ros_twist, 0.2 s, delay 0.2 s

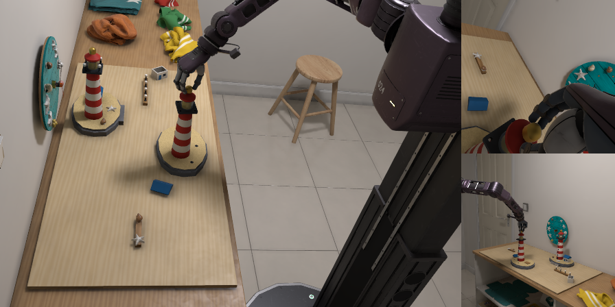R 493 -355 282, 0 0 -100, 89 45 0, 24, tips 12 21 104, 20 57 105, 5 57 105, -8 34 56, -18 33 50. Base. Camera 669 784 1032, -22 -74 -64, -98 14 17

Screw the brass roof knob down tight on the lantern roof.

twist: {linear: {x: -0.003, y: 0.002, z: -0.001}, angular: {x: -0.01, y: 0.01, z: 1.57}}
gripper: {position: 0.024}
thumb: {thumb_x: 0.000, thumb_y: 0.000, thumb_z: 0.000}
index: {index_x: 0.000, index_y: 0.000, index_z: 0.000}
middle: {middle_x: 0.000, middle_y: 0.000, middle_z: 0.000}
ring: {ring_x: 0.000, ring_y: 0.000, ring_z: 0.000}
little: {little_x: 0.000, little_y: 0.000, little_z: 0.000}
cmd_vel: {linear: {x: 0.000, y: 0.000}, angular: {z: 0.00}}
